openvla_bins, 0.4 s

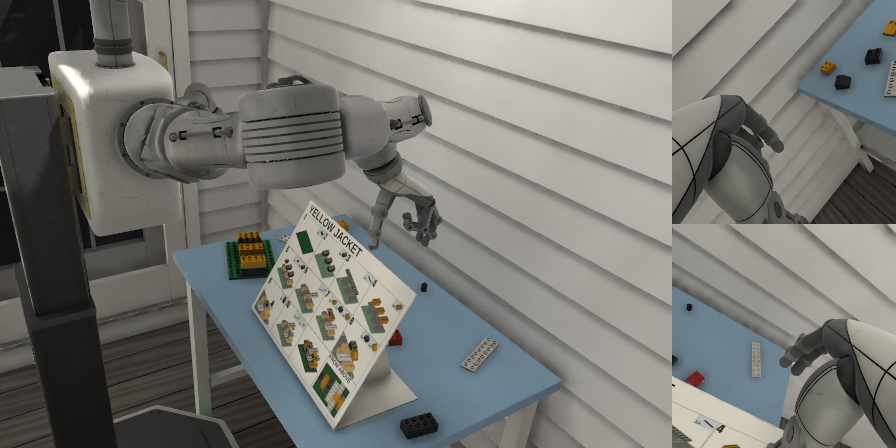R 113 27 1045, -12 90 41, 91 -6 40, 88, tips 10 -1 134, 26 103 136, 7 103 135, -11 43 71. L -306 -186 1787, -5 89 46, -98 5 -21, 49, tips 11 -6 134, 16 -95 135, 7 -47 80, -11 -44 71. Base. Camera 1572, 6 -89 -46

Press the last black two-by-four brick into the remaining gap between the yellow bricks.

169 172 87 127 127 123 216 128 128 128 128 128 128 128 128 128 128 128 128 128 128 128 128 128 128 123 128 128 128 128 128 128 128 128 128 128 128 128 128 128 128
